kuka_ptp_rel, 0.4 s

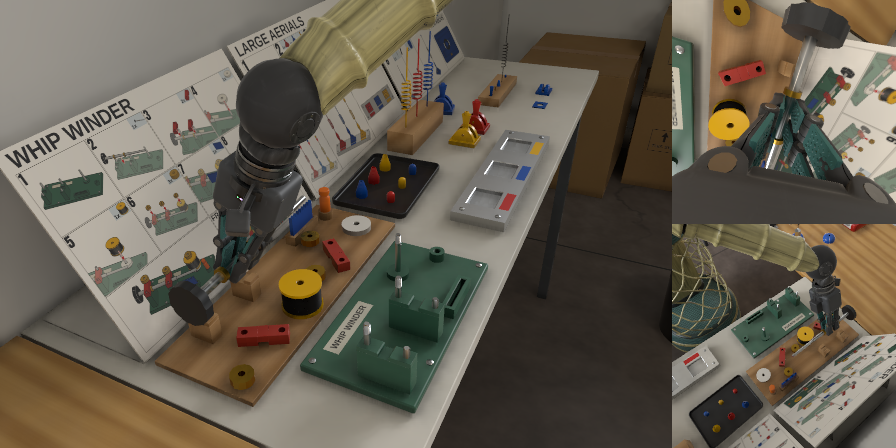R joints 113 -5 45 69 110 50 -20, 926 175 111, 38 -2 -92, 92 -6 38, 11. Torso joints 574. Camera 557 653 537, 36 -75 -55, -91 -40 -5

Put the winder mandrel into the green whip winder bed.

PTP_REL {A1 6.94, A2 1.20, A3 -1.06, A4 15.39, A5 -2.66, A6 -3.47, A7 11.55}
GRIP(0.0)
SET_torso({t1 0.9})
